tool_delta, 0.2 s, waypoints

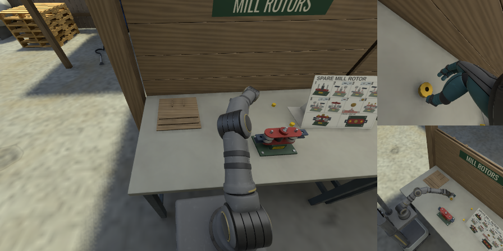R 319 602 662, 0 100 0, 37 0 93, 52, tips 13 7 105, 18 72 106, 3 72 105. Base. Head -6 49. Camera 670, 0 75 66, 100 0 0

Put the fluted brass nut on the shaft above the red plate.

R500500515501499499497t500501500i500499500m500499500 B500500500 E499500
